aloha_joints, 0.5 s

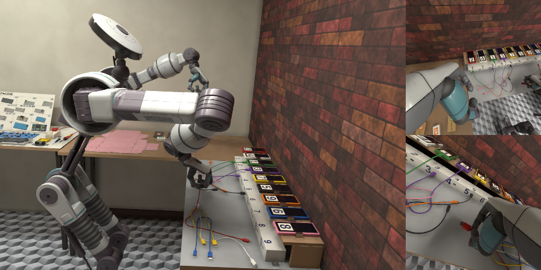R joints 124 25 -131 138 -146 86 -46, 499 -35 54, 4 -1 -100, 99 -14 4, 0, tips 24 49 134, 28 65 136, 9 56 78. L joints 150 99 -98 115 -69 94 -140, 453 484 419, -34 -48 -81, -91 -6 42, 9, tips 24 -37 133, 26 -80 135, 9 -54 93. Torso joints 461. Base. Camera 435 -1366 707, 4 96 -28, 100 -2 6
[2.621, 1.732, -1.705, 2.011, -1.196, 1.646, -2.445, 0.08, 0.024, -0.037, 0.133, 0.026, -0.080, 0.135, 0.009, -0.054, 0.093, 2.157, 0.434, -2.284, 2.402, -2.543, 1.495, -0.795, 0.00, 0.024, 0.049, 0.134, 0.028, 0.065, 0.136, 0.009, 0.056, 0.078, 0.461, 0.000, 0.000, 0.000]

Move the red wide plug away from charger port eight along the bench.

[2.622, 1.732, -1.705, 2.011, -1.196, 1.645, -2.444, 0.08, 0.024, -0.037, 0.133, 0.025, -0.080, 0.135, 0.009, -0.054, 0.093, 2.082, 0.362, -2.310, 2.385, -2.636, 1.495, -0.799, 0.00, 0.028, 0.072, 0.119, 0.033, 0.044, 0.120, 0.009, 0.056, 0.078, 0.461, 0.000, 0.000, 0.000]
